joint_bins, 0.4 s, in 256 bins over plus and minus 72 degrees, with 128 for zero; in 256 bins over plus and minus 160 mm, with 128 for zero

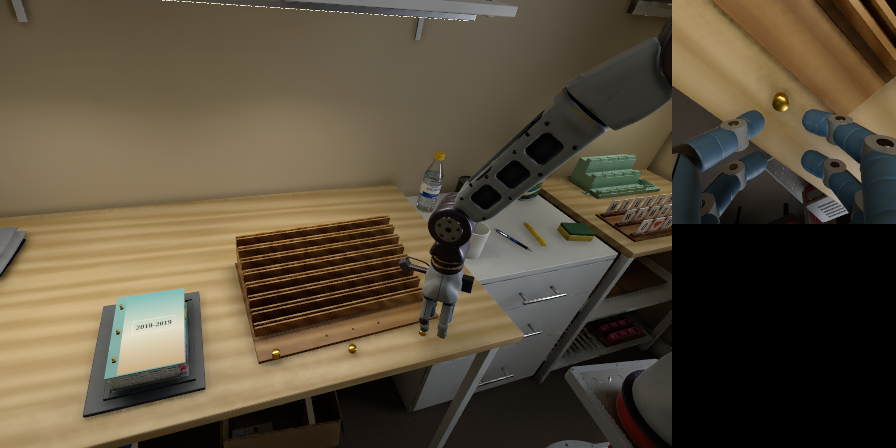R joints 41 29 125 -1 33 85, 598 -267 850, -10 8 -99, -58 -82 0, 28, tips 19 -22 147, 18 22 147, -18 22 147, -18 -22 147. Torso joints 387. Base. Camera 950 209 1458, -19 -79 -58, -98 16 10

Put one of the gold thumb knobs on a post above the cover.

128 130 128 129 126 133 56 128 129 128 128 127 128 128 127 128 128 129 128 128 128 128 128
